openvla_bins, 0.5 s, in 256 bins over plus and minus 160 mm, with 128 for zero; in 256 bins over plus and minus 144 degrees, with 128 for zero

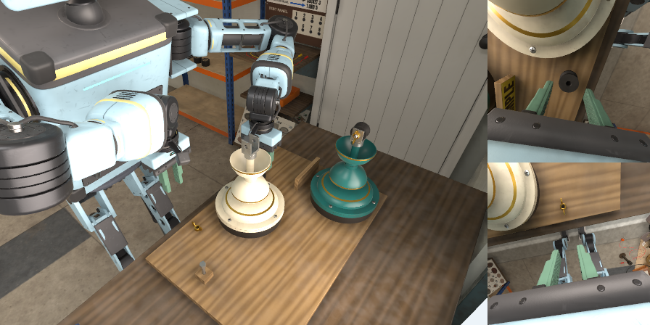R -179 51 811, 1 76 65, -61 52 -60, 29. L 49 -4 976, 1 76 64, -78 -40 48, 54. Base. Camera 1529, -1 -76 -65

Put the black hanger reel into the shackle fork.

128 128 128 128 128 128 68 129 155 151 128 128 128 125 128 128 128
